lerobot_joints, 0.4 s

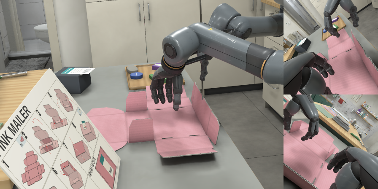R joints -23 26 -40 133 -22 -65 43, 390 -131 887, 11 1 -99, 99 3 11, 58, tips 17 4 124, 26 77 125, 6 81 125, -16 80 121. L joints 17 32 -40 113 49 -67 -22, 471 35 868, 1 0 -100, -31 95 0, 48, tips 16 -16 124, 26 -77 125, 6 -83 124, -16 -82 121. Torso joints 726. Base. Camera 585 1177 1321, -2 -94 -35, -100 5 -7
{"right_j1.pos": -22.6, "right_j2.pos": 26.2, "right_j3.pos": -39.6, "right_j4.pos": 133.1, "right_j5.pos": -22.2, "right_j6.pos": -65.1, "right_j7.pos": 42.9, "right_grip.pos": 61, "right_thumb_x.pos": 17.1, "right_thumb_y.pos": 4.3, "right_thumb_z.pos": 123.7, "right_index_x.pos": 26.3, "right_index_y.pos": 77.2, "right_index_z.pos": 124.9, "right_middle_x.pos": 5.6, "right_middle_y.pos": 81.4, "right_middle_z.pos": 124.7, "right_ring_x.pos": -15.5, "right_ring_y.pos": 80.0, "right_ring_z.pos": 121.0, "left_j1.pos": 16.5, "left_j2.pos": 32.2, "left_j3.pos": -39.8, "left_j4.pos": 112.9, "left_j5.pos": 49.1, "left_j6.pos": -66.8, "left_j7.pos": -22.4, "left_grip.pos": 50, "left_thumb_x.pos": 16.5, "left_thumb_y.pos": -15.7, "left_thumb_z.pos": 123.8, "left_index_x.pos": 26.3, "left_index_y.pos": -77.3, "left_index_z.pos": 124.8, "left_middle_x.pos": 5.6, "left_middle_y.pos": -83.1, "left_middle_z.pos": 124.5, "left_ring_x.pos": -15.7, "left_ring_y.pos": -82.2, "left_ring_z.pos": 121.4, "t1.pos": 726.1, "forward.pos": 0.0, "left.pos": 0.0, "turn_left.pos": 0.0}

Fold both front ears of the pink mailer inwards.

{"right_j1.pos": -25.5, "right_j2.pos": 29.2, "right_j3.pos": -37.0, "right_j4.pos": 134.8, "right_j5.pos": -20.8, "right_j6.pos": -61.1, "right_j7.pos": 42.5, "right_grip.pos": 43, "right_thumb_x.pos": 17.6, "right_thumb_y.pos": 18.9, "right_thumb_z.pos": 123.0, "right_index_x.pos": 25.7, "right_index_y.pos": 69.8, "right_index_z.pos": 124.3, "right_middle_x.pos": 5.6, "right_middle_y.pos": 73.5, "right_middle_z.pos": 124.1, "right_ring_x.pos": -15.2, "right_ring_y.pos": 76.3, "right_ring_z.pos": 120.9, "left_j1.pos": 3.6, "left_j2.pos": 33.1, "left_j3.pos": -36.3, "left_j4.pos": 125.1, "left_j5.pos": 28.5, "left_j6.pos": -67.8, "left_j7.pos": 0.9, "left_grip.pos": 44, "left_thumb_x.pos": 17.0, "left_thumb_y.pos": -21.6, "left_thumb_z.pos": 122.7, "left_index_x.pos": 25.7, "left_index_y.pos": -71.9, "left_index_z.pos": 124.3, "left_middle_x.pos": 5.6, "left_middle_y.pos": -77.2, "left_middle_z.pos": 124.5, "left_ring_x.pos": -15.6, "left_ring_y.pos": -75.4, "left_ring_z.pos": 121.4, "t1.pos": 726.2, "forward.pos": 0.0, "left.pos": 0.0, "turn_left.pos": 0.0}
